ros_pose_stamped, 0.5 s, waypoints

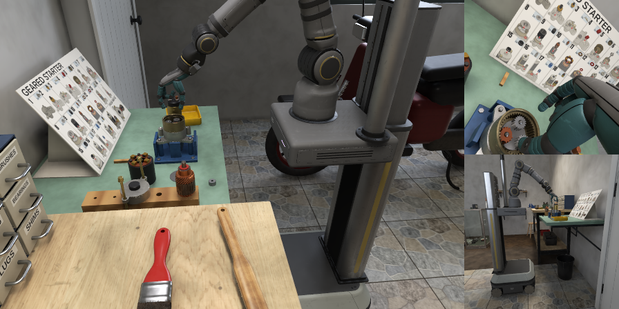R 494 3 986, -1 8 -100, 96 -28 -3, 26, tips 13 14 105, 13 68 105, 5 37 62. Base. Camera 406 919 1379, -8 -84 -53, -100 10 0
pose: {position: {x: 0.4936, y: 0.0025, z: 0.9862}, orientation: {x: -0.800, y: -0.598, z: -0.023, w: 0.035}}
gripper: {position: 0.0259}
thumb: {thumb_x: 0.0127, thumb_y: 0.0139, thumb_z: 0.1046}
index: {index_x: 0.0127, index_y: 0.0682, index_z: 0.1054}
middle: {middle_x: 0.0052, middle_y: 0.0365, middle_z: 0.0621}
base: {forward: 0.0000, left: 0.0000, turn_left: 0.000}

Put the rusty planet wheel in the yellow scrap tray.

pose: {position: {x: 0.4935, y: 0.0018, z: 0.9765}, orientation: {x: -0.722, y: -0.686, z: -0.044, w: 0.074}}
gripper: {position: 0.0149}
thumb: {thumb_x: 0.0128, thumb_y: 0.0208, thumb_z: 0.1046}
index: {index_x: 0.0127, index_y: 0.0566, index_z: 0.1054}
middle: {middle_x: 0.0052, middle_y: 0.0368, middle_z: 0.0618}
